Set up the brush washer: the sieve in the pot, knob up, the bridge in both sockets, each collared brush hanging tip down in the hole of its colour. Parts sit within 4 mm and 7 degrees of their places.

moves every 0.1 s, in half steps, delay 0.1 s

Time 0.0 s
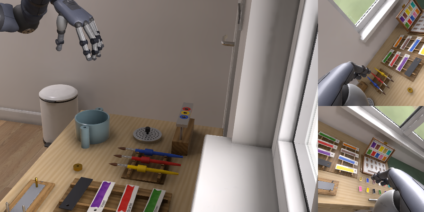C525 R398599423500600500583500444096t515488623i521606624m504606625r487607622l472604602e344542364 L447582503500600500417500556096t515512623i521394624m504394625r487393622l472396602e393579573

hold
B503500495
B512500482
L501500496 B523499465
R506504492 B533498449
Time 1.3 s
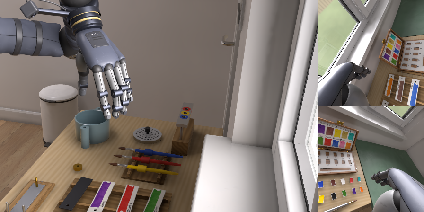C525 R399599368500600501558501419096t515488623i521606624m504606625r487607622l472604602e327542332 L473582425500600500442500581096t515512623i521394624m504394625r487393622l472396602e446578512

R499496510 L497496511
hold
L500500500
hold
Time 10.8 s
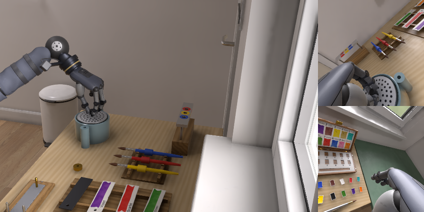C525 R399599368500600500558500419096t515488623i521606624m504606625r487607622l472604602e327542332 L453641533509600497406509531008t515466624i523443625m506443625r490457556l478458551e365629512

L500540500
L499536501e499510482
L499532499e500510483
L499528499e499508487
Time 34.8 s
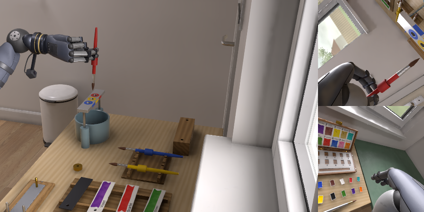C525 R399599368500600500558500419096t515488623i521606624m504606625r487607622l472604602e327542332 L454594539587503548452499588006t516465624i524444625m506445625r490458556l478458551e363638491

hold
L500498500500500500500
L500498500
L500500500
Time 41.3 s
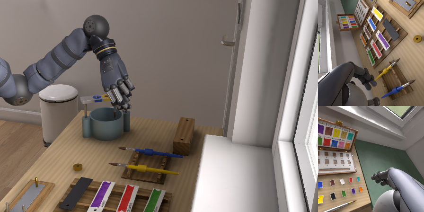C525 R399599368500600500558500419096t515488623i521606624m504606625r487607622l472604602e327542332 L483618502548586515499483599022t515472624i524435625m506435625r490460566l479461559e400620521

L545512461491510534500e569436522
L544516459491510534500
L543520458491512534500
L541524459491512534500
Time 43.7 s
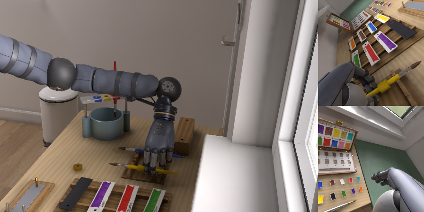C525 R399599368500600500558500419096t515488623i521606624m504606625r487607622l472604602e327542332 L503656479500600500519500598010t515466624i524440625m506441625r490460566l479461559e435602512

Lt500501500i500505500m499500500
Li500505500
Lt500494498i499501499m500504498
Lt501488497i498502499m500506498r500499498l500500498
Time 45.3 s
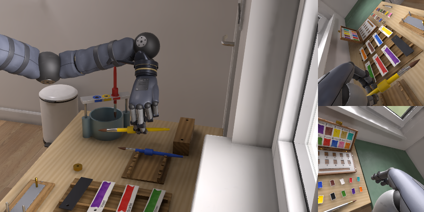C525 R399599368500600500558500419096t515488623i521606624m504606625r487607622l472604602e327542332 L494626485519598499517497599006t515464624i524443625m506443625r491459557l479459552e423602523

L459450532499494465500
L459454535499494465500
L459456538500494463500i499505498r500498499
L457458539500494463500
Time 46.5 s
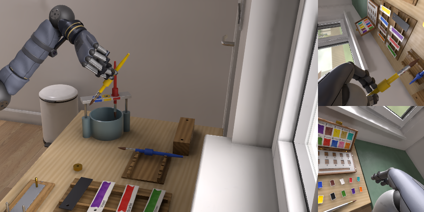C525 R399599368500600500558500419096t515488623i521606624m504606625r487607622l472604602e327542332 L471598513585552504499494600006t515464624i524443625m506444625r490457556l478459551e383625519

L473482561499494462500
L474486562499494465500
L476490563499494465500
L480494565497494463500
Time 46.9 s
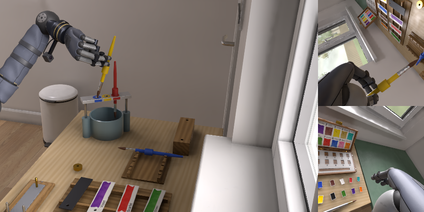C525 R399599368500600500558500419096t515488623i521606624m504606625r487607622l472604602e327542332 L465593526596526507494497600006t515464624i523443625m505444625r490457556l478459551e377630512

L484504558499494467500
L490512547500496472500
L496516530500496480500
L500516514500498489500
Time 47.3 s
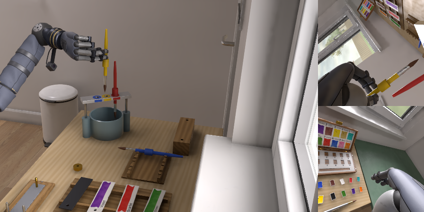C525 R399599368500600500558500419096t515488623i521606624m504606625r487607622l472604602e327542332 L462594538599503510490500600006t515464624i523443625m505444625r490457556l478459551e378633507

L500510506500498494500
hold
hold
hold
L499502499506500503500
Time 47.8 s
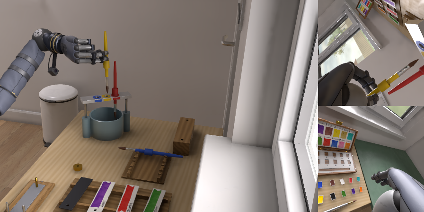C525 R399599368500600500558500419096t515488623i521606624m504606625r487607622l472604602e327542332 L462595539599500511489500599006t515464624i523443625m505444625r490457556l478459551e378635504

L499506499508500506500
L497506500508500506500
L497504500506500503500
L499508499504500501500
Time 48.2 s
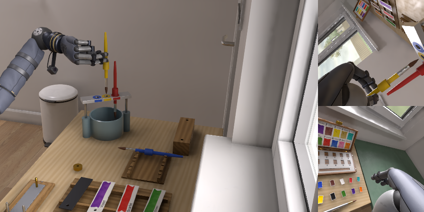C525 R399599368500600500558500419096t515488623i521606624m504606625r487607622l472604602e327542332 L462596539599502511489495599006t515464624i523443625m505444625r490457556l478459551e377634505

L499512499
L500512500
L500512500
Lt499488496i500505498m500507497
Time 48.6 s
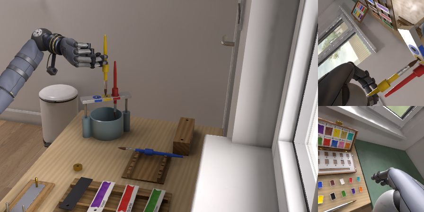C525 R399599368500600500558500419096t515488623i521606624m504606625r487607622l472604602e327542332 L462599539599502511489493599006t515464624i523443625m505444625r490457556l478459551e376635504

hold
hold
L500514500
L500530500499500499500
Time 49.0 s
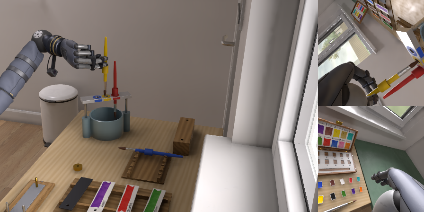C525 R399599368500600500558500419096t515488623i521606624m504606625r487607622l472604602e327542332 L462600539599502511489493599006t515464624i524443625m506444625r490457556l478459551e376635504

L500542500
L500546500
L500548500
L500544500
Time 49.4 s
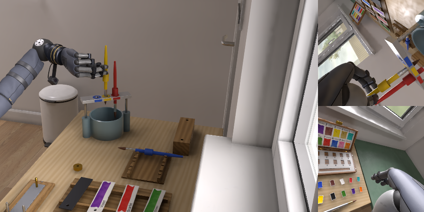C525 R399599368500600500558500419096t515488623i521606624m504606625r487607622l472604602e327542332 L462608539599502511489494599006t515464624i524443625m506444625r490457556l478459551e375637500

L500538500
L500534500
L500530500
L500524500
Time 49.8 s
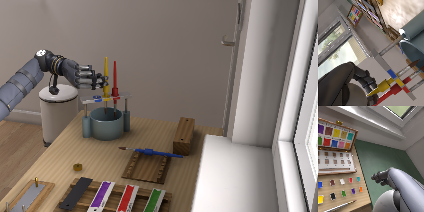C525 R399599368500600500558500419096t515488623i521606624m504606625r487607622l472604602e327542332 L462616539599502511489494599006t515464624i524443625m506444625r490457556l478459551e375638497

L499514499
hold
L500500500
hold
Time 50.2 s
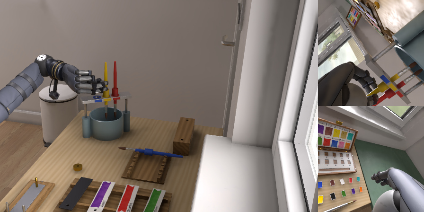C525 R399599368500600500558500419096t515488623i521606624m504606625r487607622l472604602e327542332 L462620539599502511489494599006t515464624i524443625m506444625r490457556l478459551e374638495

hold
hold
L497500500t500494498i499502499m500504498
Lt501500500i500500501m500501500
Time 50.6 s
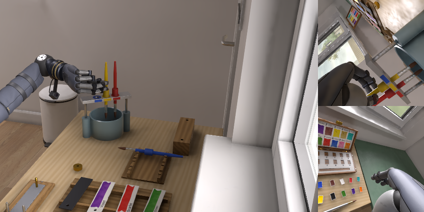C525 R399599368500600500558500419096t515488623i521606624m504606625r487607622l472604602e327542332 L462620539599502511489494599006t514464624i524443625m506444625r490457556l478459551e374638496

Lt500501500i500499500m500498500
Lt500502500i500497500m500497500
Lt500503500i500496500m500496500
L497500500t500503500i500496500m500496500
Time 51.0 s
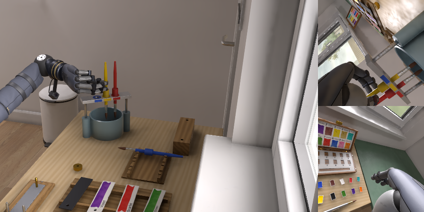C525 R399599368500600500558500419096t515488623i521606624m504606625r487607622l472604602e327542332 L462620539599502511489494599010t515466624i524441625m506442625r490457556l478459551e374638496

L484498498m500496500r500502503l500500502e497500494
L472498497r500503504l500501503
L463498497t500501500r500502507l501502506
L456498495
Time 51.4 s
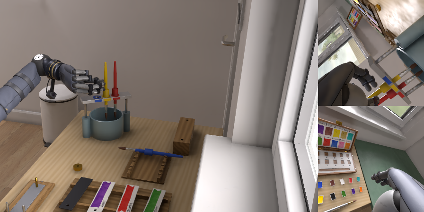C525 R399599368500600500558500419096t515488623i521606624m504606625r487607622l472604602e327542332 L459620539599502511489494599017t515469624i524437625m506437625r490459559l478459553e373638494

L448492490501500504500r500501503l500500503
L442480487501500510500t500502500i499498500m501498500r500500502l500500502
L448456478503500520500r500500502l500500502e462490507
L462434470505500528500e476486524
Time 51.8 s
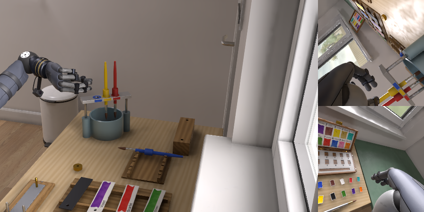C525 R399599368500600500558500419096t515488623i521606624m504606625r487607622l472604602e327542332 L448618537599506511489493599019t515470624i524437625m506436625r490460564l478460558e365638492

L493420459505500534500i500499500r500500501e491480548
L524418453507498535500r500500501e507470572
L551428452507498535500e526460589
L568442452507498535500e546452598
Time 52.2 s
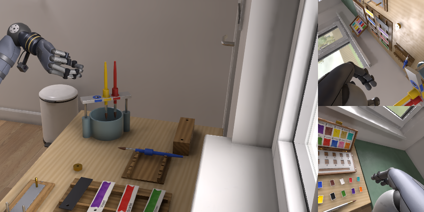C525 R399599368500600500558500419096t515488623i521606624m504606625r487607622l472604602e327542332 L445603529595528513491486599022t515471624i523435625m507435625r490460566l478460559e362634502

L581460454507498535500e564446597
L587476454505498534500e579440585
L591494455504498535500
L592512457504498535500
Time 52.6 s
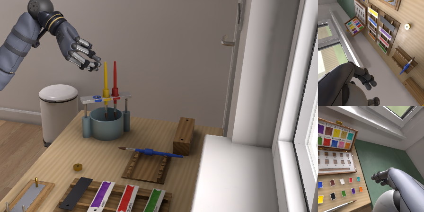C525 R399599368500600500558500419096t515488623i521606624m504606625r487607622l472604602e327542332 L461594519584552517494478597022t515471624i523435625m507435625r490460566l478460559e376622522

L591528461505498534500
L586540465507498535500
L581550468507498535500
L577558469505498534500
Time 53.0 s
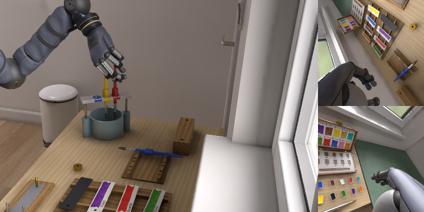C525 R399599368500600500558500419096t515488623i521606624m504606625r487607622l472604602e327542332 L480600510567571521499472596022t515471624i523435625m507435625r490460566l478460559e394609532

L572566474505498534500
L567574476507498535500
L561580479505498537500
L557584481504500535500
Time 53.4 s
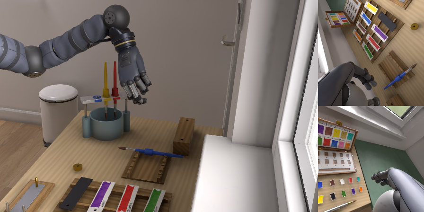C525 R399599368500600500558500419096t515488623i521606624m504606625r487607622l472604602e327542332 L495615504545585526506468594022t515471624i523435625m507435625r490460566l478460559e411600532

L550588482505500534500
L540588486505498534500
L530580490504498530500
L520568494504498524500
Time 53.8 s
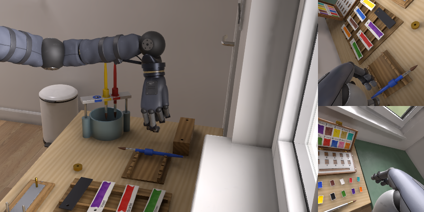C525 R399599368500600500558500419096t515488623i521606624m504606625r487607622l472604602e327542332 L504634500521593531514466593022t515471624i523435625m507435625r490460566l478460559e427592526

L509550497503498517500
L503532500501500510500
L500514500
L500504500499500501500
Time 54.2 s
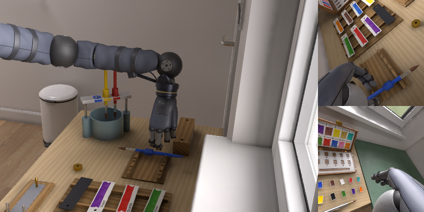C525 R399599368500600500558500419096t515488623i521606624m504606625r487607622l472604602e327542332 L507645500507594534518465592022t515471624i523435625m507435625r490460566l478460559e435588521

hold
hold
L500514500
L500530500
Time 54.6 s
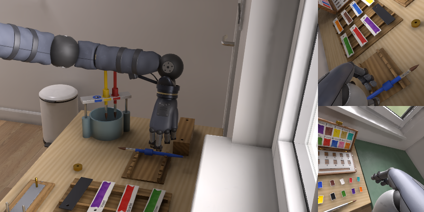C525 R399599368500600500558500419096t515488623i521606624m504606625r487607622l472604602e327542332 L507646500506594533518466592022t515471624i523435625m507435625r490460566l478460559e436588520

L500536500
L500532500500500497500t500496500i500504500m500504500
L500528500t500495500i500505500m500505500
L500522500500500500500t500495500i500505500m500505500
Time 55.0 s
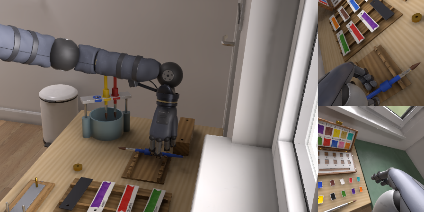C525 R399599368500600500558500419096t515488623i521606624m504606625r487607622l472604602e327542332 L507653500507594533518466592020t515470624i524436626m507436625r490460566l478460559e436590519

Lt500496500i500506500m500505500
L500502500t500496500i500506500m500505500
Lt500496500i500506500m500506500
Lt500499499i500502499m499501499
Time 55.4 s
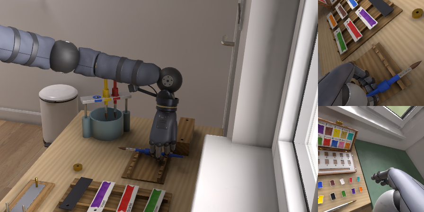C525 R399599368500600500558500419096t515488623i521606624m504606625r487607622l472604602e327542332 L507656500507594534518466592009t515466625i524442626m507442626r490460566l478460559e436591518

Lt501493497i499503498m499502498r500500499
Lt501488496i499505498m499504498r500500497l501500498
Lt502486496i499506498m500506498
Lr500500497l501500497
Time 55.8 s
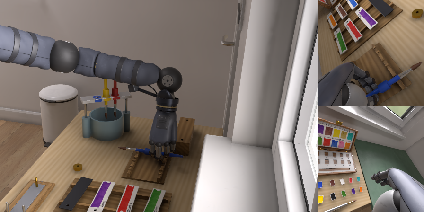C525 R399599368500600500558500419096t515488623i521606624m504606625r487607622l472604602e327542332 L507656500507594533518466592007t515465624i524443626m506443625r490460565l479460559e436591518

L499498499i498507497m500506497r500500497
L499482499t501488496r500500497l500500498
L500464500r500500497l500500498
L496442501
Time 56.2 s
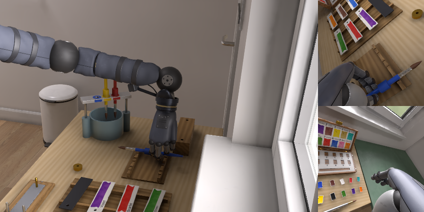C525 R399599368500600500558500419096t515488623i521606624m504606625r487607622l472604602e327542332 L507655500507594533518466592006t515464624i523444625m507443625r490460561l479460556e436591519

L487424501r500499497l500499498
L475412503497500491500
L460406505494500480500l500499498
L449410511492500466500
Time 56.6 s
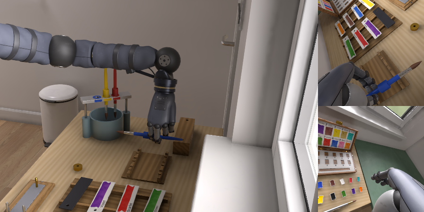C525 R399599368500600500558500419096t515488623i521606624m504606625r487607622l472604602e327542332 L505639500510594532517466593006t515464624i523444625m507443625r490459558l479459553e432589523

L443416517490502456500r499499499l500499498
L438424522489502449500
L435430525488502448500
L432436528488502448500r500498499
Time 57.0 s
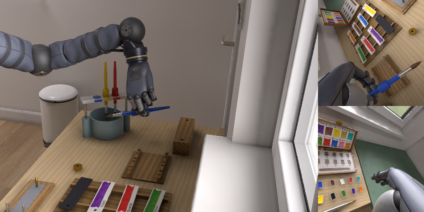C525 R399599368500600500558500419096t515488623i521606624m504606625r487607622l472604602e327542332 L494620503539589525508469595006t515464624i523444625m507444625r490459557l478458551e412601531

L431442532489502449500
L430446535488502450500
L430450541486502449500
L430456546488502448500
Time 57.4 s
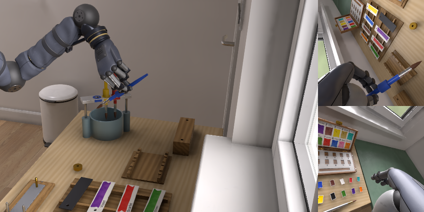C525 R399599368500600500558500419096t515488623i521606624m504606625r487607622l472604602e327542332 L480606510570569517499477597006t515464624i523444625m507443625r490457556l478458551e390614529

L432460551488502448500
L435466556488502448500
L439474563486502449500
L444484566489502452500
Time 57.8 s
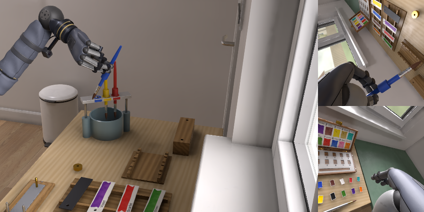C525 R399599368500600500558500419096t515488623i521606624m504606625r487607622l472604602e327542332 L466596521592539511493488599006t515464624i523444625m507443625r490457556l478458551e373626517

L454494565489502455500e497530449
L469506551490502465500
L481516535494502475500
L493518518496500484500
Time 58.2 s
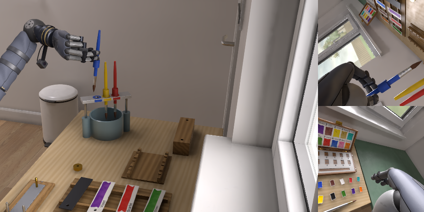C525 R399599368500600500558500419096t515488623i521606624m504606625r487607622l472604602e327542332 L456593534599508508492499600006t515464624i523444625m507443625r490457556l478458551e370633506

L499514507497500491500
hold
L500502500
hold
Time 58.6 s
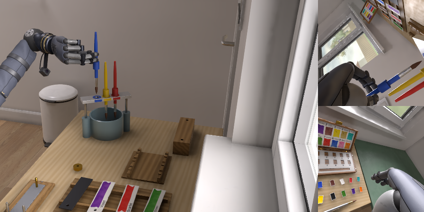C525 R399599368500600500558500419096t515488623i521606624m504606625r487607622l472604602e327542332 L455596536600500507493501600006t515464624i523444625m507443625r490457556l478458551e371635503

hold
L500504500
L499510501501500499500
L499516501
L500522500
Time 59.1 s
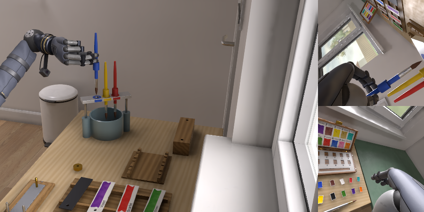C525 R399599368500600500558500419096t515488623i521606624m504606625r487607622l472604602e327542332 L455597536600500507493501600006t515464624i523444625m507443625r490457556l478458551e371635503

L500530500
L500536500t500487496i499506498
L500542500
L500548500
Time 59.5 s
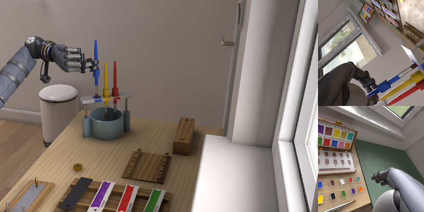C525 R399599368500600500558500419096t515488623i521606624m504606625r487607622l472604602e327542332 L455603536600500507493500600006t515464624i523444625m507443625r490457556l478458551e370636500

L499546499
L500544500
L500538500
L500534500
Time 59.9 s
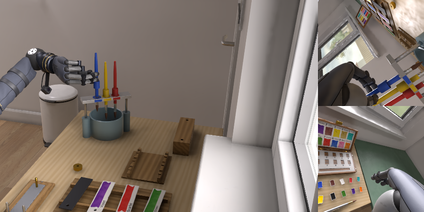C525 R399599368500600500558500419096t515488623i521606624m504606625r487607622l472604602e327542332 L455613536600500507493500600006t514464624i524443625m507443625r490457556l478458551e370638495

L500528500
L500522500
L499512499
hold
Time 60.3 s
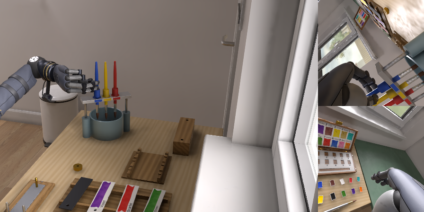C525 R399599368500600500558500419096t515488623i521606624m504606625r487607622l472604602e327542332 L455619536600500507493500600006t514464624i524443625m507443625r490457556l478458551e369638493

L500500500
hold
Lt501491497i499505499m499505498
L499500501t500497499i500502499m500502499
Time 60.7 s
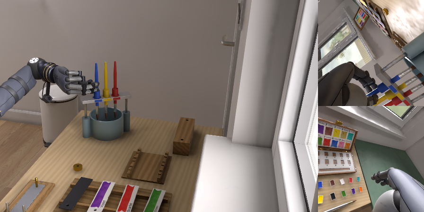C525 R399599368500600500558500419096t515488623i521606624m504606625r487607622l472604602e327542332 L455620536600500507493500600006t514464624i524443625m507443625r490457556l478458551e369638493

L497500500t500501500i500499500m500499500
Lt500502500i500498500m500498500
Lt500503500i500497500m500496500
Lt500504500i500496500m500496500
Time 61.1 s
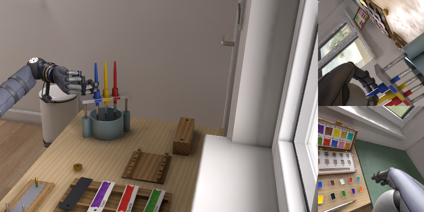C525 R399599368500600500558500419096t515488623i521606624m504606625r487607622l472604602e327542332 L455620536600500507493500600009t514466624i524442626m506442626r490457556l478458551e369638493

L497500500i500496500m500496500r500502503l500502504
L486500500t501502500i500497500l500501503
L470498498r500502506l501502505
L460498497r500500504l501501503
